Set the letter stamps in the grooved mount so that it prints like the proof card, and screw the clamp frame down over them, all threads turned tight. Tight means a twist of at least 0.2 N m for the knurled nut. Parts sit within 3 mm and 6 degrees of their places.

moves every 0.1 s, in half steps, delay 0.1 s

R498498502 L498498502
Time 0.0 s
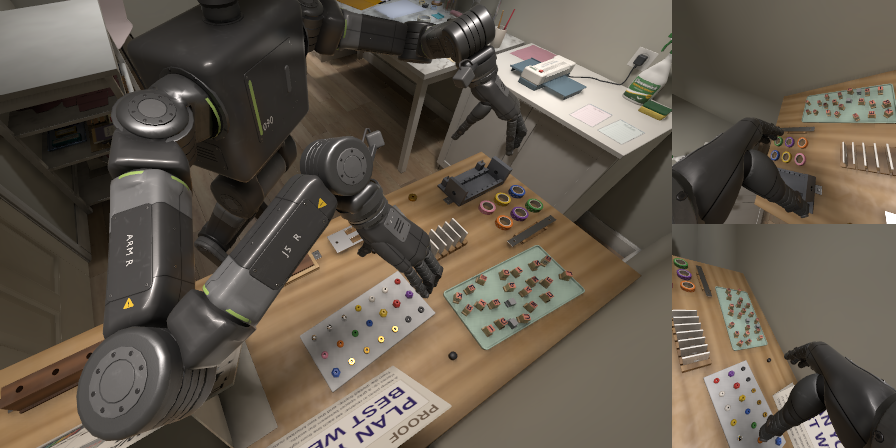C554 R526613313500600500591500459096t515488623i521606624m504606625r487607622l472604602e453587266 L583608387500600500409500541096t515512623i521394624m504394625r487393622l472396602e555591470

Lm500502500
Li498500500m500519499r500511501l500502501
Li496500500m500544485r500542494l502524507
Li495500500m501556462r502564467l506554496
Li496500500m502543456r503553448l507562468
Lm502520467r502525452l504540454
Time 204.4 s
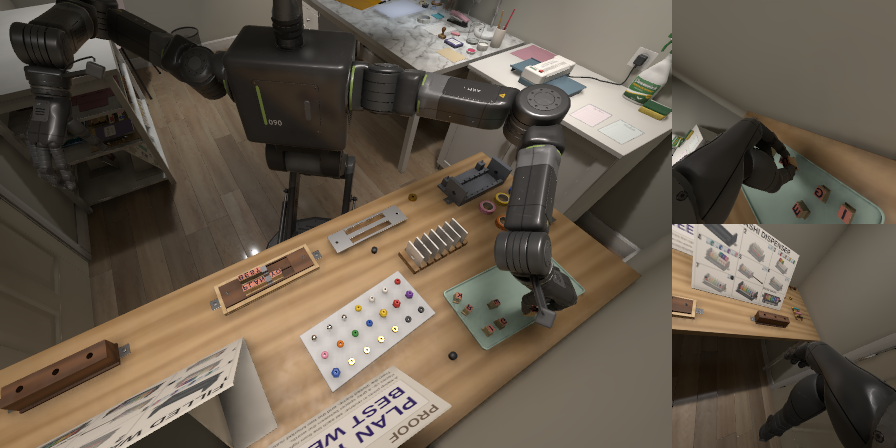C554 R364613375500600500485500401096t515488623i521606624m504606625r487607622l472604602e347576474 L604654309504600499401504514003t515466624i516441625m506456567r491459559l479460554e602591387

L385476525499598496500m500500497r500499498l500499498
L382494523497600496500
L384500523497600496500
L386502522498600498500m500499498r499499499l500499499
L387502524498600500500
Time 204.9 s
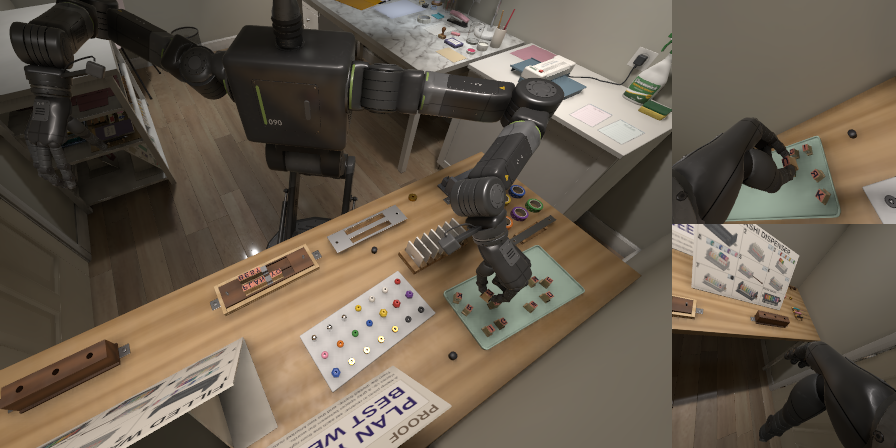C554 R364613375500600500485500401096t515488623i521606624m504606625r487607622l472604602e347576474 L578647315505600493440509580003t515466624i516441625m506456564r491459557l479459552e608596402

L386502522496600501500
L386502522496602503500
L386502522496602503500
L386500520497600505500
L386502520497600505500
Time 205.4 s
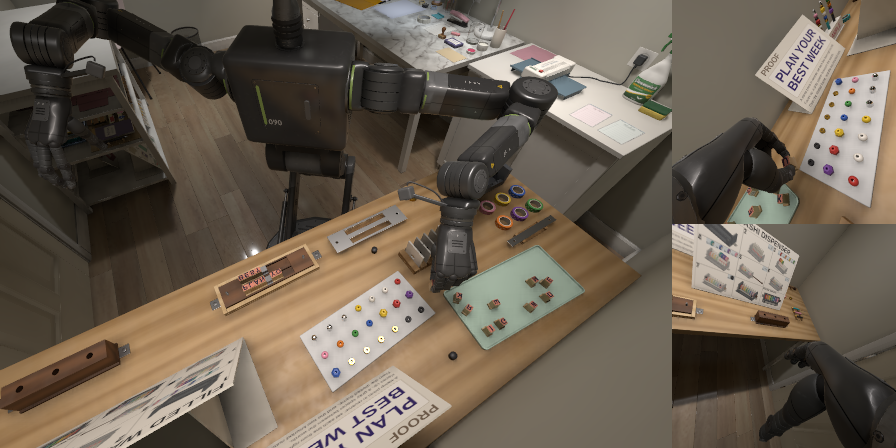C554 R364613375500600500485500401096t515488623i521606624m504606625r487607622l472604602e347576474 L550647321499599489519511598003t515466624i516441625m506455562r490458556l478459551e609599408

L387500518497600505500e488478445
Re500498502 L388500520497600505500e479466427
L385500518499602506500
L387502518499600506500
L385500516501600506500
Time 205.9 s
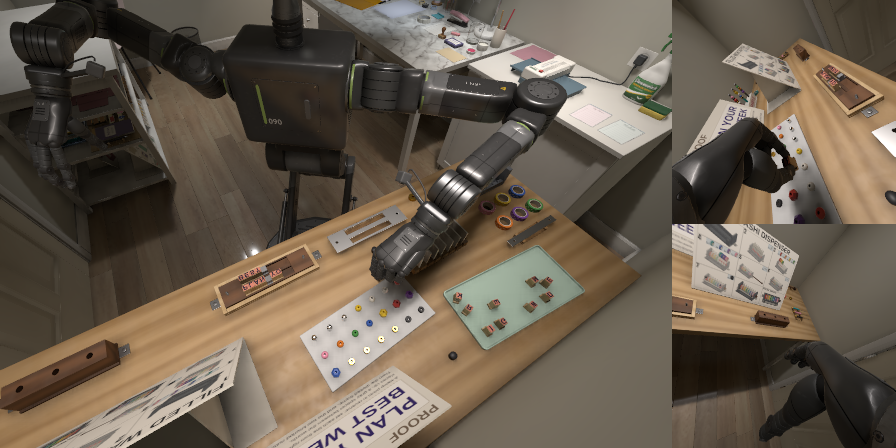C554 R364614375500600500485500401096t515488623i521606624m504606625r487607622l472604602e347576474 L523647327489599492584514552003t515466624i516441625m506455562r490458556l478459551e605593395

L383502517501600506500
L383500517503600506500
L382500519503602506500e385504370
L383500519503602506500e366510376
L383504519503600506500e346510387
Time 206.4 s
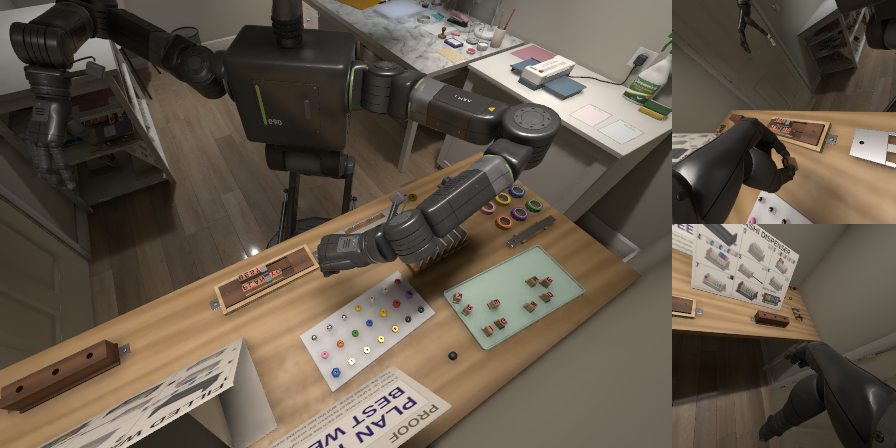C554 R364613375500600500485500401096t515488623i521606624m504606625r487607622l472604602e347576474 L499647331483599504597517481003t515466624i516441625m506455562r490458556l478459551e586591365

L388510520503596506500e332520402
L406522519503580504500
L431540514502560502500
L465540508500534502500
L488534502t502489497r500499499
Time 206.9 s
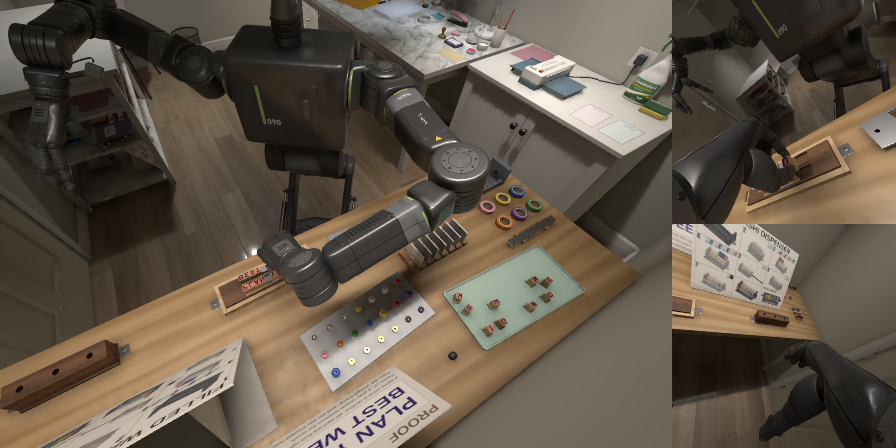C554 R363614375500600500484500401096t515488623i521606624m504606625r487607622l472604602e347576474 L473650336488598518557522421003t515466624i516441625m506455562r490458556l478459551e551596344

L502520500
hold
hold
hold
hold
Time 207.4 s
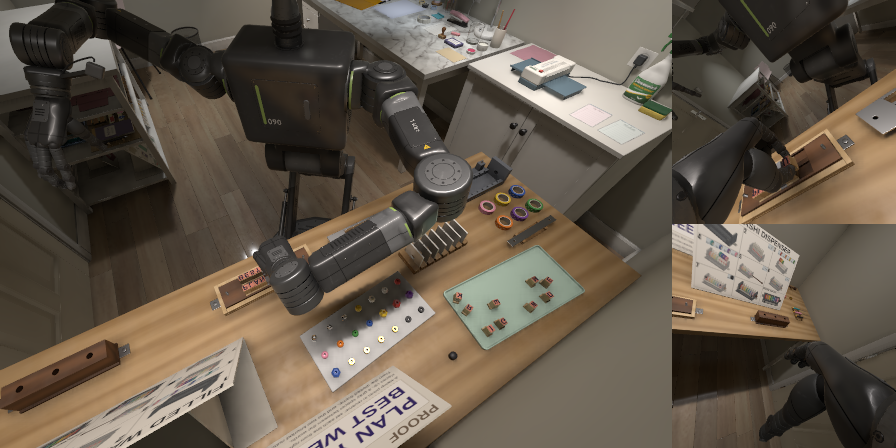C554 R364614375500600500485500401096t515488623i521606624m504606625r487607622l472604602e347576474 L470656337489598519549522415003t515466624i516441625m506455562r490457556l478459551e548599343

hold
L504498501
L506498501
hold
hold
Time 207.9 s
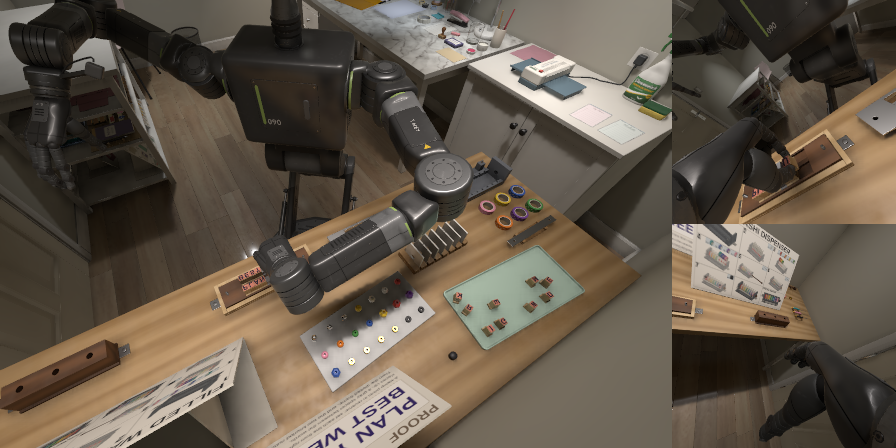C554 R364614375500600500485500401096t515488623i521606624m504606625r487607622l472604602e347576474 L470656337489598519549522415003t515466624i516441625m506455562r490457556l478459551e548599343

hold
L504510501500498500500
L504520501500496502500
L504526501e502510500
L504522499
L502516500
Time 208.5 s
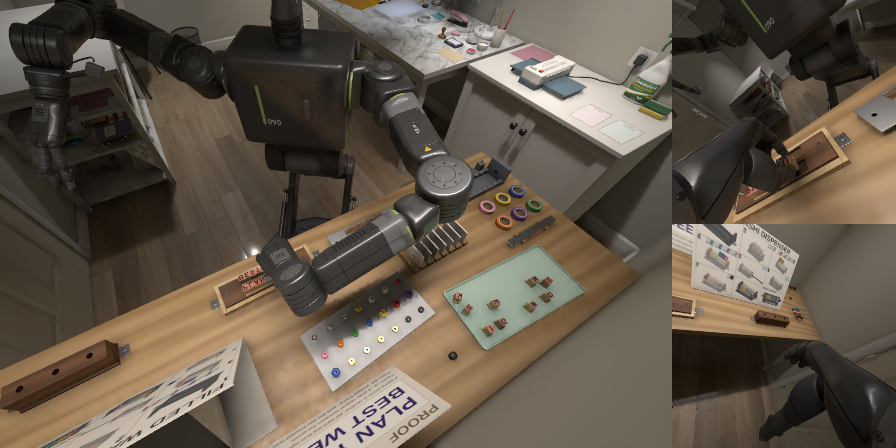C554 R364614375500600500485500401096t515488623i521606624m504606625r487607622l472604602e347576474 L471660337488597519550523416003t515466624i516441625m506455562r490457556l478459551e549600344

L500510500
L500508500
L502506498
L504504497
L502502498498500500500
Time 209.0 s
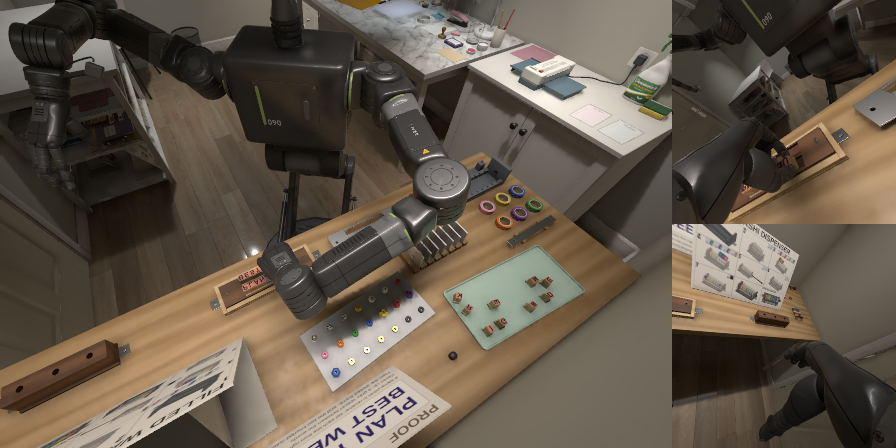C554 R363614375500600500485500401096t515488623i521606624m504606625r487607622l472604602e347576474 L470663337488597519550523416003t515466624i516441625m506455562r490457556l478459551e548602344

L497504505484500491500
L492508510471500483500
L491506508473500485500
hold
hold
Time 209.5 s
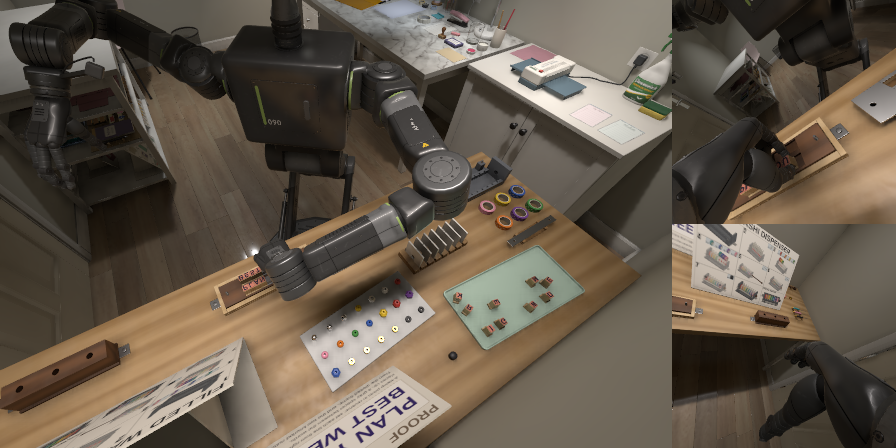C554 R363614375500600500485500401096t515488623i521606624m504606625r487607622l472604602e347576474 L469664337496600505551506414003t516465624i516440626m506455562r490457556l478459551e547597343

hold
Lt501492498i501509497
Lt500497499i500503499
Lt500501500i500499500
Lt500501500
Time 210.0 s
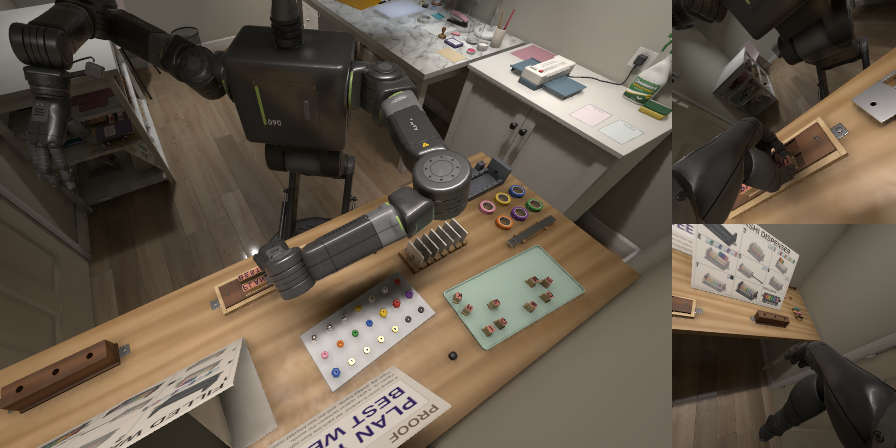C554 R364614375500600500485500401096t515488623i521606624m504606625r487607622l472604602e347576474 L469664337496600505551506414003t516466624i516440626m506455562r490457556l478459551e547597343

Lt500502500i500498500
Lt500502500i500498500
Lt501503500i500496500
Lt500503500m500500502r500501502l500501501
Lt500502500i499498500m500501507r500502506l501503503
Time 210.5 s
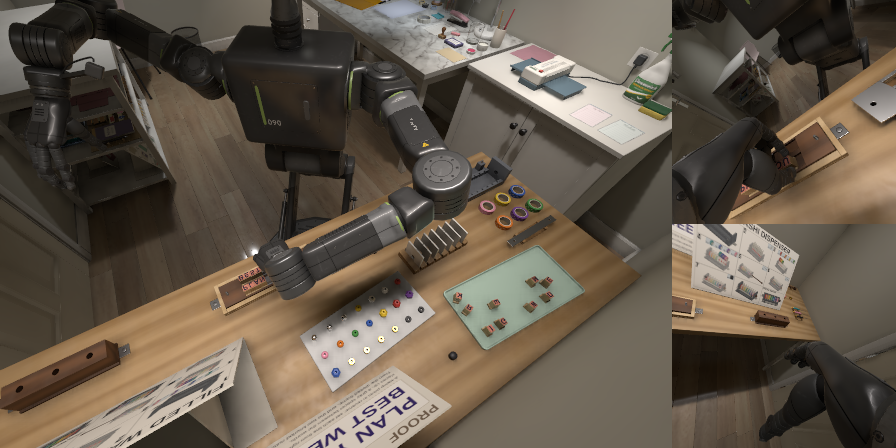C554 R364614375500600500485500401096t515488623i521606624m504606625r487607622l472604602e347576474 L469664337496600505551506414009t516469624i516436626m506455562r490457556l478459551e547597343

Li499500500m500501509r500501504l501502505
L502496502r500501503
L502486502m500499504r500501505
L504470499m500500502r500501505l500499503e502476502
L510446498500496500500m500500502l500500504
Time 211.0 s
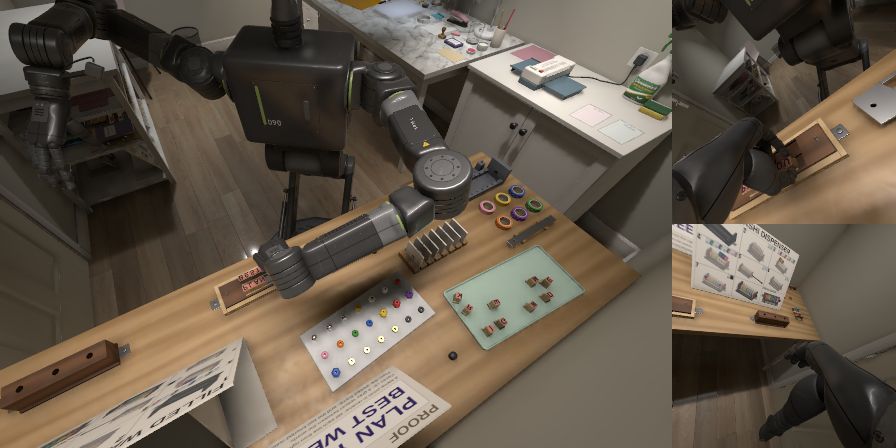C554 R364614375500600500485500401096t515488623i521606624m504606625r487607622l472604602e347576474 L469663337496600505551506414010t516471624i515435626m507456571r490460563l479461556e547597343

L524428496500490498500r500500502l500500503
L561428487501470496500m500500502
L598440478503452495500e605460542
L625464472505438495500
L635482472507434495500
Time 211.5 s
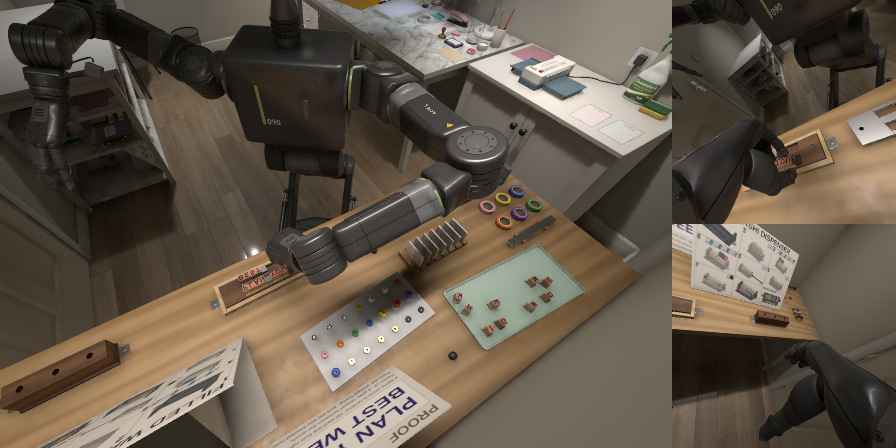C554 R363614375500600500485500401096t515488623i521606624m504606625r487607622l472604602e347576474 L482648334498600505569505428010t515471624i515435626m507456574r490460566l478461559e560588348

L637496471509432494500e620500578
L637498469509432494500e609500584
L637500469509432494500e597504588
L637500469509432496500e587514590
L636498467510432498500e577518590
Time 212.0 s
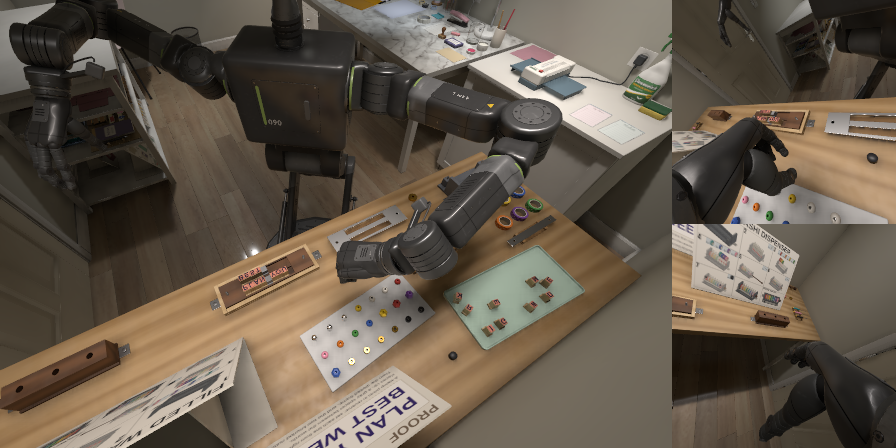C554 R364614375500600500485500401096t515488623i521606624m504606625r487607622l472604602e347576474 L514647328498599511597505476010t515471624i515435626m507456574r490460566l478461559e587587367

L636500467510432498500e562520586
L639500469510432498500e556520584
L639500469508432499500e546518577
L639500469508432501500e537520571
L637504469509434503500e529520562
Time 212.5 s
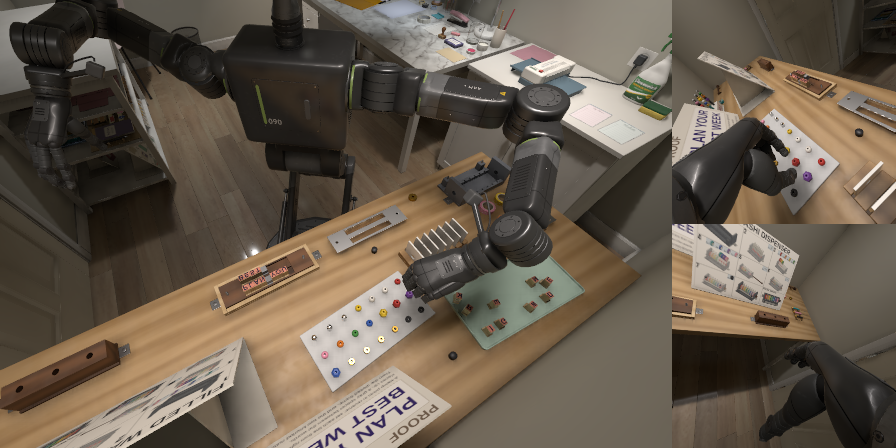C554 R364613375500600500485500401096t515488623i521606624m504606625r487607622l472604602e347576474 L547647321490598515594504533010t515471624i515435626m507456574r490460566l478461559e602592387

L633518470509434504500e523520551
L623534472507438503500e515516540
L596554479506452501500
L564562484504468501500
L531556490502484500500
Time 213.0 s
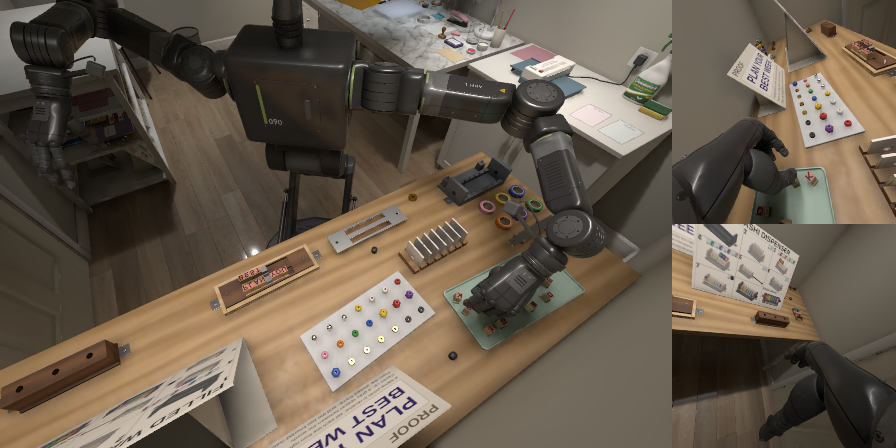C554 R364613375500600500485500401096t515488623i521606624m504606625r487607622l472604602e347576474 L575654315480597514568504573010t515471624i515435626m507456574r490460566l478461559e607596399

L511540494
L500520498
hold
hold
hold
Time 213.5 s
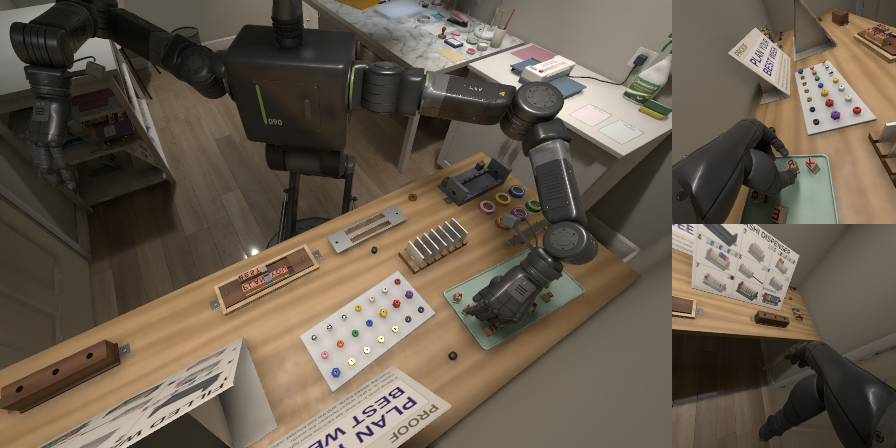C554 R364613375500600500485500401096t515488623i521606624m504606625r487607622l472604602e347576474 L578662314479597513565503576010t515471624i515435626m507456574r490460566l478461559e607597398

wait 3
L495498497
hold
L495500497
L498500498
hold
hold
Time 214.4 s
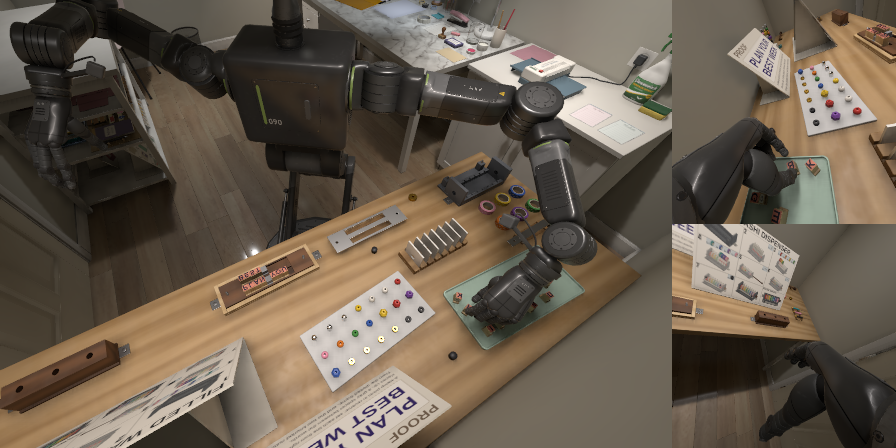C554 R364613375500600500485500401096t515488623i521606624m504606625r487607622l472604602e347576474 L577661314479597513565503576010t515471624i515435626m507456574r490460566l478461559e607597398

L498512498
L498524498498502502500
L500528498
L500520498
L500510498
hold
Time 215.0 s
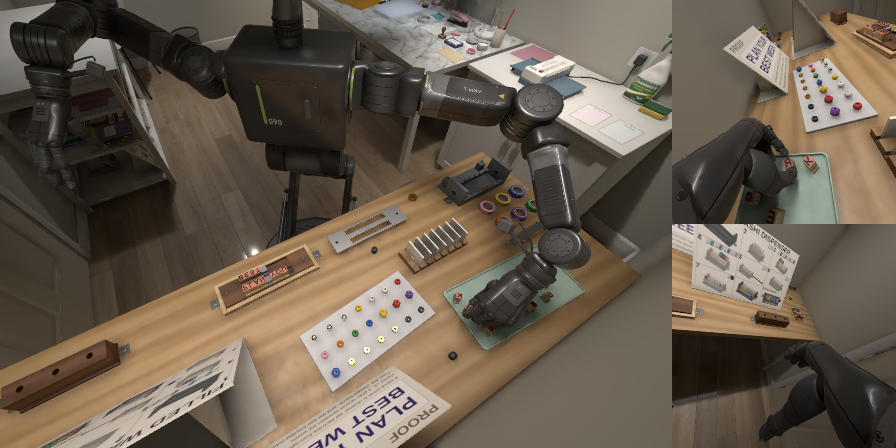C554 R364613375500600500485500401096t515488623i521606624m504606625r487607622l472604602e347576474 L577666314478597513565505576010t515471624i515435626m507456574r490460566l478461559e606597397

L500500500
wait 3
Lt499497500i500504500
Lt500495500i501506500
Li501506500
Lt500495500i501507500
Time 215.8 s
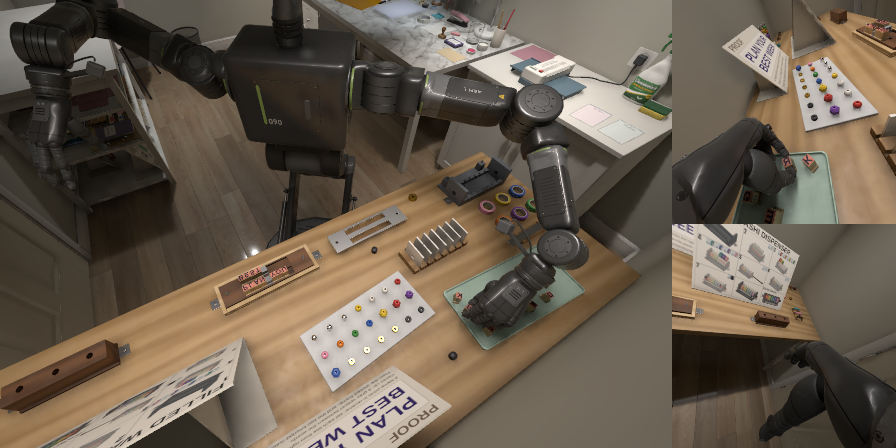C554 R364613375500600500485500401096t515488623i521606624m504606625r487607622l472604602e347576474 L577666314479597513565504576007t515469624i515438626m507456574r490460566l478461559e606597397

Lt500498499i500504499
Lt500494498i501507497m500500499r500499499l501500499
Lt501489496i502511495m500500497r500500497l501500497
Lt501487496i502511496
L498498498m500500497r500500497
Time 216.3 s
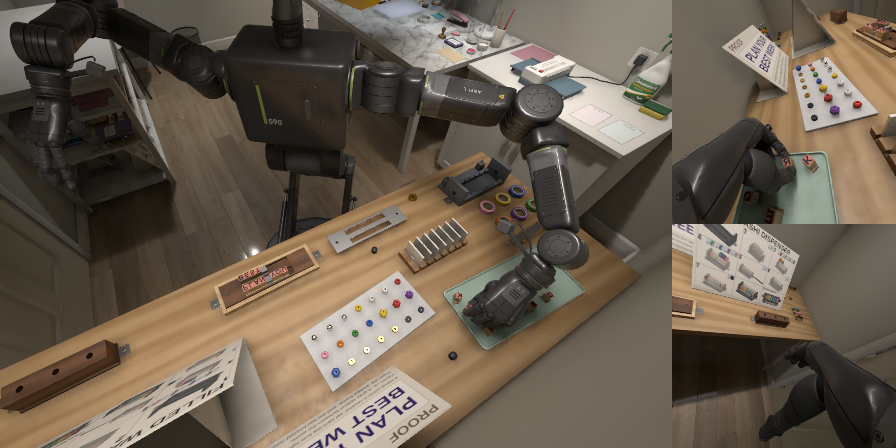C554 R364613375500600500485500401096t515488623i521606624m504606625r487607622l472604602e347576474 L577666314479597513565505576004t515468624i516442625m507456574r490460565l479461559e606597397

L498486498m500500497r500500497l501500498
L498470498t501489497m500500497l501499498
L496446501500498500500m500500497r500500497l500499498
L486428502502494500500m500500497r500500497l500500498
L453420510502484498500
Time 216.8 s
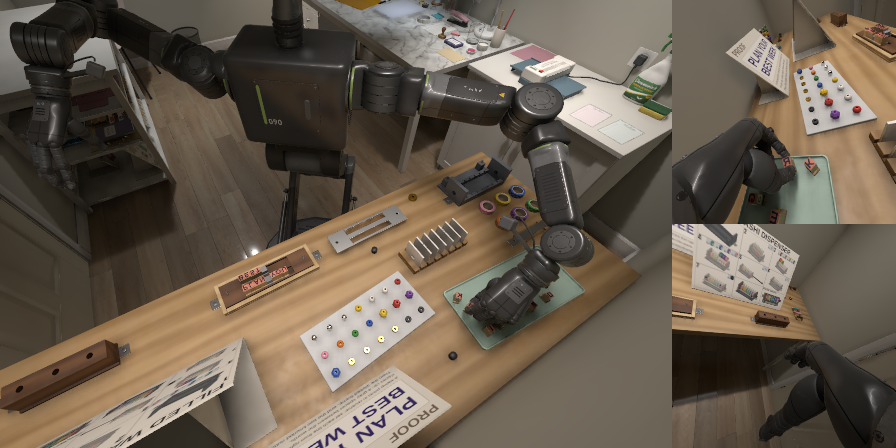C554 R364613375500600500485500401096t515488623i521606624m504606625r487607622l472604602e347576474 L577662314479597513565504576003t515467624i516441625m507456569r490460561l479460555e607597398

L418426519504474497500m500500497r500499497l500499498
L387448526506464497500
L375472528506458497500m500500497
L369492530506454497500
L367498530506454499500m500499498r500499499l500499499
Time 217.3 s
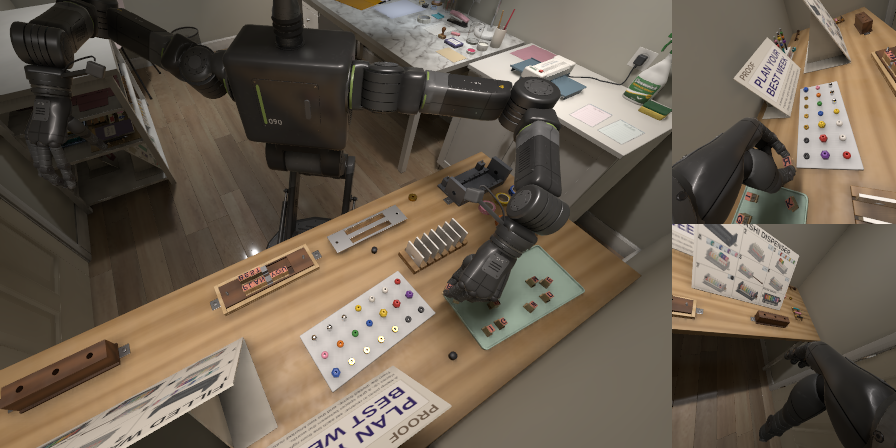C554 R364613375500600500485500401096t515488623i521606624m504606625r487607622l472604602e347576474 L561648318479597511550501587003t515467624i516441625m507456565r490459557l478459552e609598406

L367500530506454501500
Re500502500 L369498530506454501500e477470429
L370500531506454501500t502489497r499498499
L371498529506454499500
L369500530506454501500
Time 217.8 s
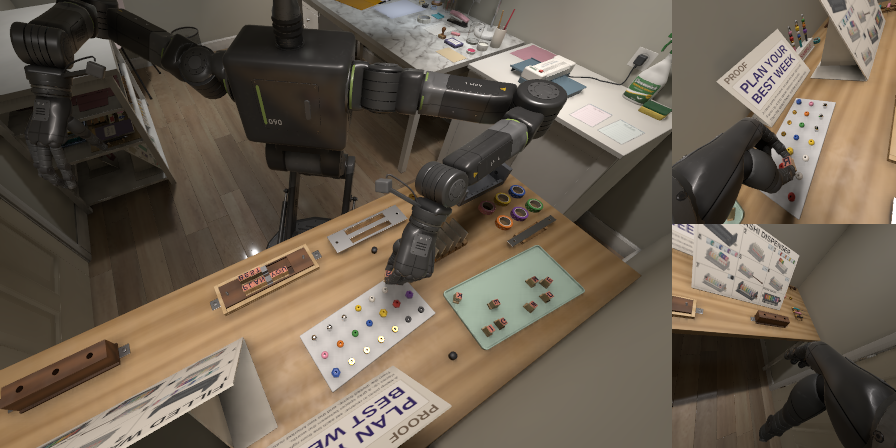C554 R364613375500600500485500401096t515488623i521606624m504606625r487607622l472604602e347576474 L527647326476597507512496599003t515466624i516441625m507455563r490458556l478458551e605593393

L367500530506452501500e390446349
L367500530507452503500e364450352
L370500531506454501500e339456362
L370504531507454503500e326476381
L373508531507456503500e320484404
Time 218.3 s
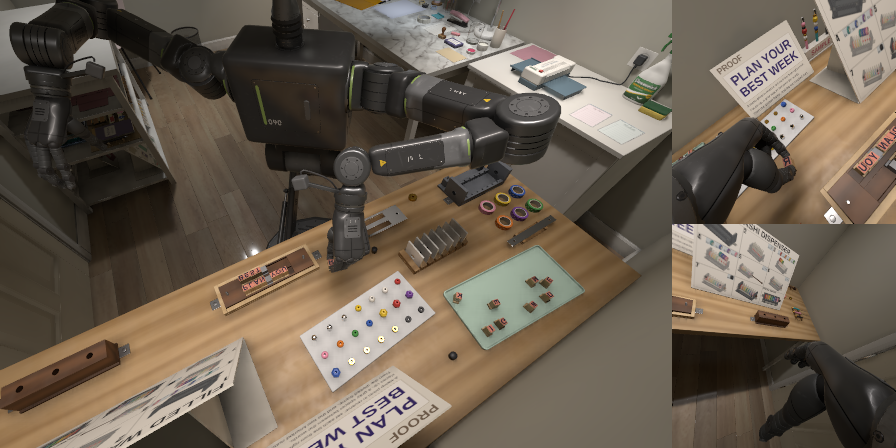C554 R364614375500600500485500401096t515488623i521606624m504606625r487607622l472604602e347576474 L495647334474597502475491596003t515466624i516441625m507455563r490457556l478458551e579581360

L397524527505464503500
L430536519502474502500
L465542510502486502500
L488532502
L502518500
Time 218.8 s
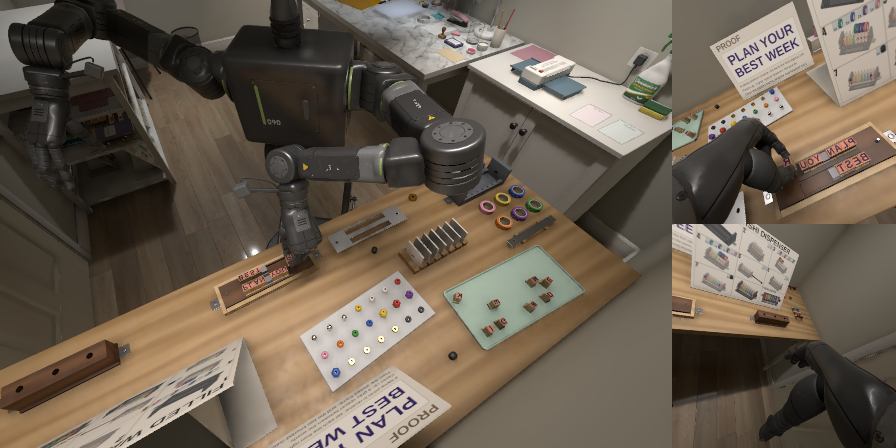C554 R363614375500600500484500401096t515488623i521606624m504606625r487607622l472604602e347576474 L474652339473596498451488586003t516466624i516441625m507455563r490457556l478458551e547583345

hold
L502500500
hold
hold
hold
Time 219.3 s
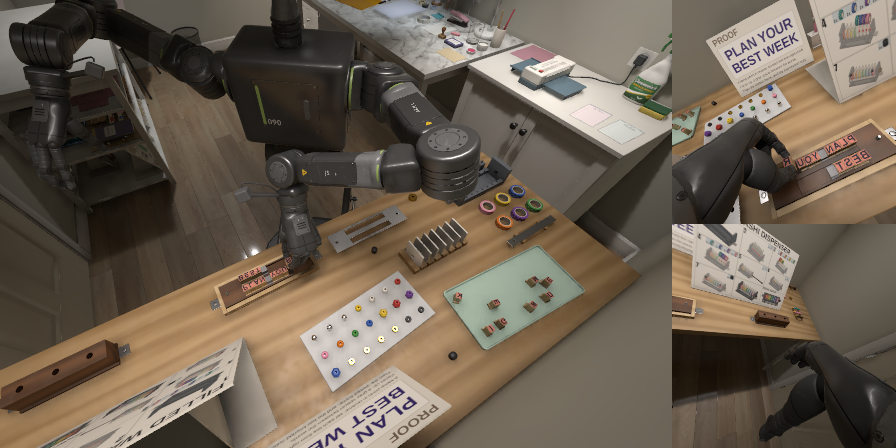C554 R364614375500600500485500401096t515488623i521606624m504606625r487607622l472604602e347576474 L473656339473596498450487586003t516466624i516441625m507455563r490457556l478458551e547585344

hold
L506500499
hold
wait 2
L500510500502498502500
L500522500502496502500
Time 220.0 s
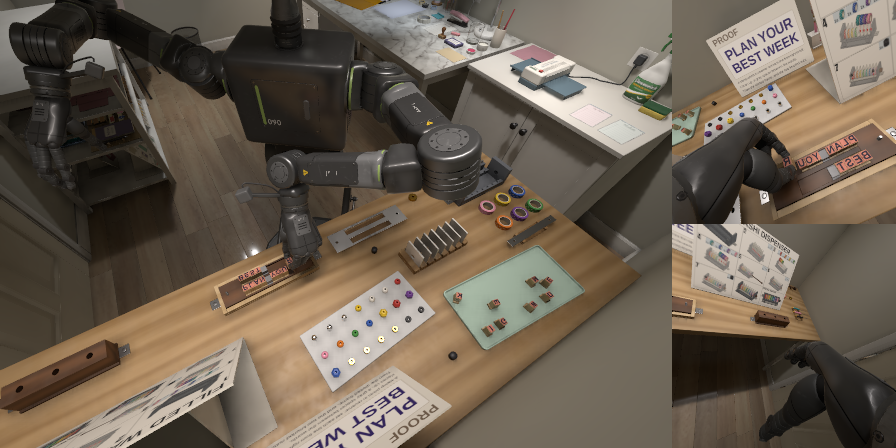C554 R364614375500600500485500401096t515488623i521606624m504606625r487607622l472604602e347576474 L474656339473596498450487586003t516466624i516441625m507455563r490457556l478458551e547585344

L500528500502496502500
L500524500
L500516498
L502512498
L502508498
